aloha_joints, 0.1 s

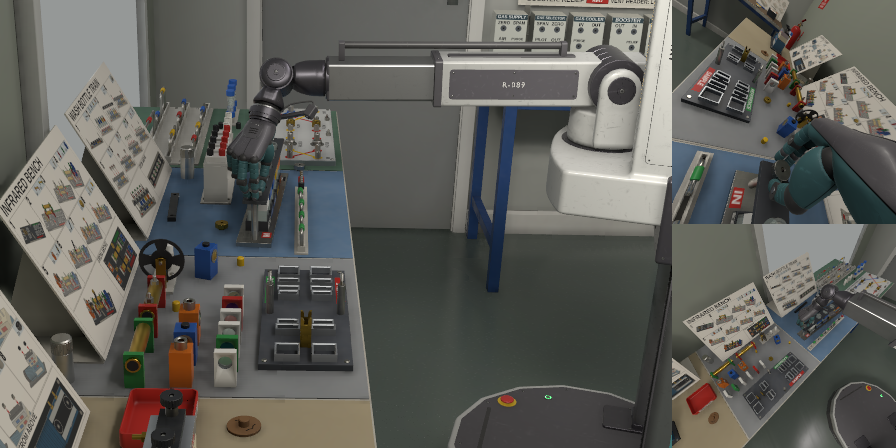R joints -16 88 192 34 -74 -70, 701 294 118, 1 -2 -100, 17 99 -2, 24, tips 15 28 122, 24 66 123, 6 67 124, -9 32 78, -18 32 70. Torso joints 640. Base. Camera 61 2127 849, 23 -90 -38, -96 -26 3
[-0.278, 1.543, 0.192, 0.585, -1.283, -1.225, 0.25, 0.015, 0.028, 0.122, 0.024, 0.066, 0.123, 0.006, 0.067, 0.124, -0.009, 0.032, 0.078, -0.018, 0.032, 0.070, 0.640, 0.000, 0.000, 0.000]

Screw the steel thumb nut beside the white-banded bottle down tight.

[-0.268, 1.544, 0.209, 0.624, -1.381, -1.364, 0.20, 0.015, 0.033, 0.122, 0.024, 0.065, 0.123, 0.006, 0.068, 0.123, -0.009, 0.031, 0.077, -0.017, 0.033, 0.071, 0.640, 0.000, 0.000, 0.000]
